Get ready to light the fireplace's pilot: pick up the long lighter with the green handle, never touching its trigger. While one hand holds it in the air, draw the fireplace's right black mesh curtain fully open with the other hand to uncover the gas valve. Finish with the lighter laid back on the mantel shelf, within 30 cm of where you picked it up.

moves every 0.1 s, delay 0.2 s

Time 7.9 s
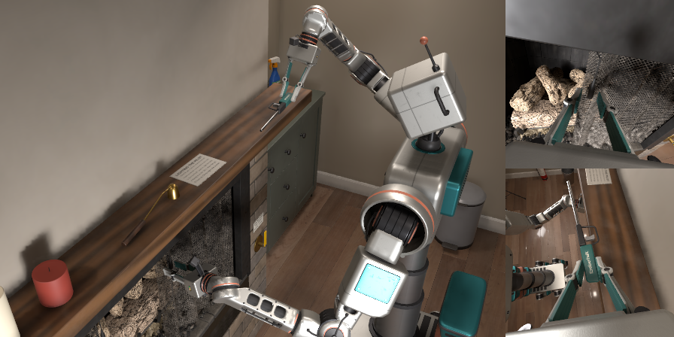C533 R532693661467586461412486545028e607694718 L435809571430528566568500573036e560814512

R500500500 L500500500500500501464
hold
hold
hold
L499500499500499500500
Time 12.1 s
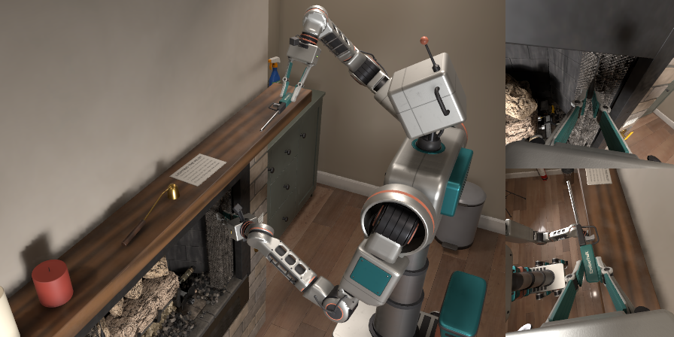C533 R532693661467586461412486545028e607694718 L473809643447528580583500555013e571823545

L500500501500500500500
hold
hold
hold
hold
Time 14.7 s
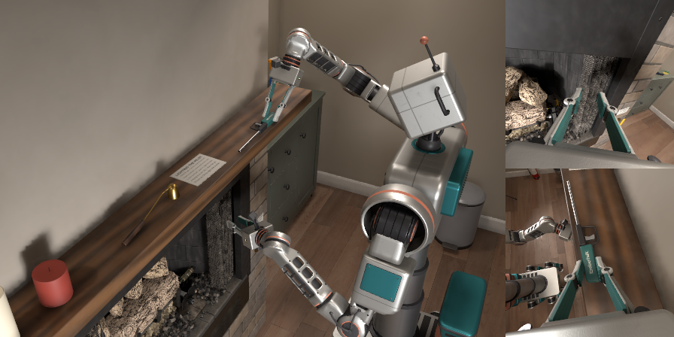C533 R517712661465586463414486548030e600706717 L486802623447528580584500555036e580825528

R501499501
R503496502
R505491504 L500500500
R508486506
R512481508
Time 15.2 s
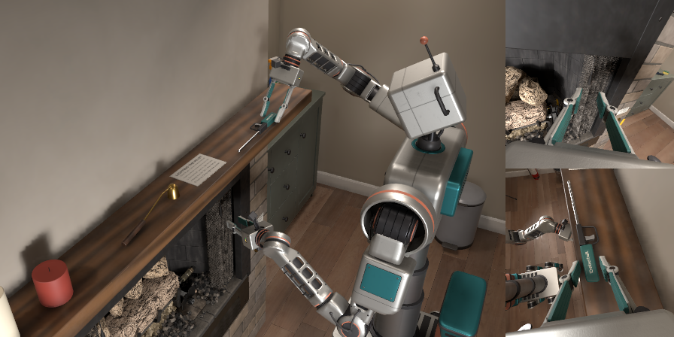C533 R517711661465586463414486548044e600706717 L486802623447528580584500555036e580825528

R519476511
R525473513
R532472514
R537473513e519490515
R537477511e520494516
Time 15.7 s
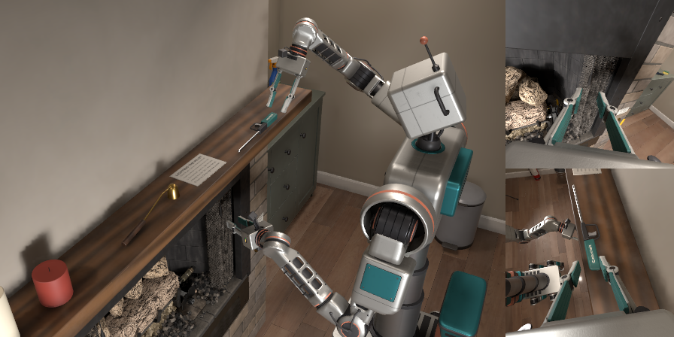C533 R525701666464586463414485549044e606700721 L486802623447528580584500555036e580825528

R534481508
R527487506
R520491504
R512495502
hold
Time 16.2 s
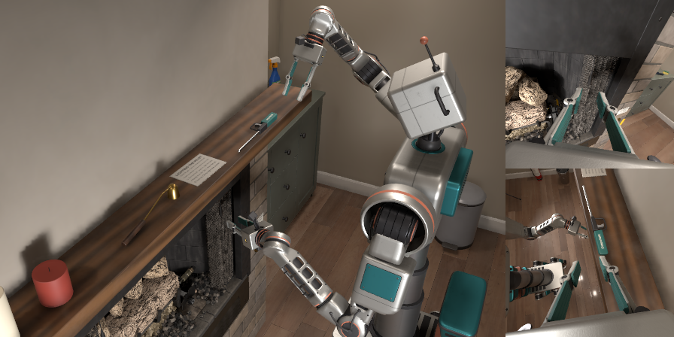C533 R538694669464586463414485549044e612697726 L486802623447528580584500555036e580825528

hold
hold
hold
hold
hold
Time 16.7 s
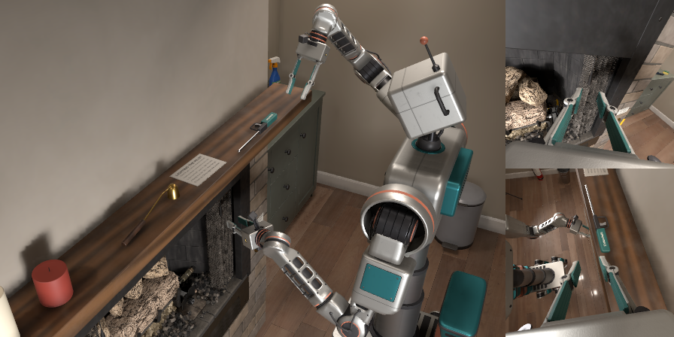C533 R540693669465586463414485548044e613697726 L486802623447528580584500555036e580825528

hold
hold
hold
hold
hold
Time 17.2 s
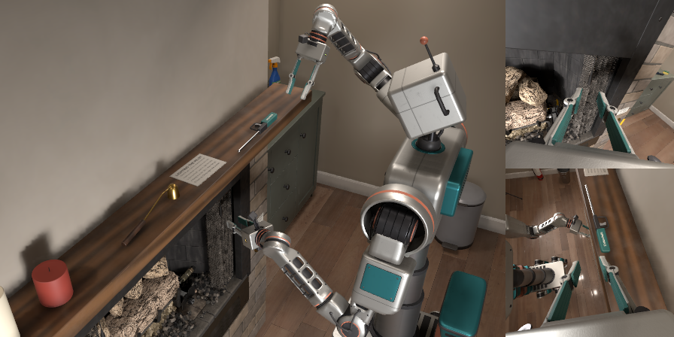C533 R540693669465586463414486548044e613697726 L486802623447528580584500555036e580825528

done
